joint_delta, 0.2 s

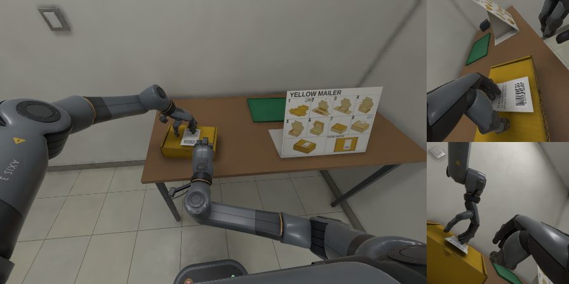R joints 19 24 -68 102 -66 -84 93, 515 -17 898, 79 -18 -58, 57 -11 81, 16, tips 17 31 123, 25 63 125, 6 63 125, -13 40 67. L joints 86 34 -116 49 -24 43 111, 671 58 843, -4 10 -99, -35 93 11, 54, tips 17 -12 124, 27 -84 125, 6 -81 125, -16 -81 121. Torso joints 626. Base. Head -7 49. Camera 124 -9 1378, 66 -8 -75, -12 -99 0

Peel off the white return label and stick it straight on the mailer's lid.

R475546527600565494451501t500500500i500500500m500500500r500500500 L493482489476499512502502t500500500i500502500m500494501r500500500 T499 B500500500
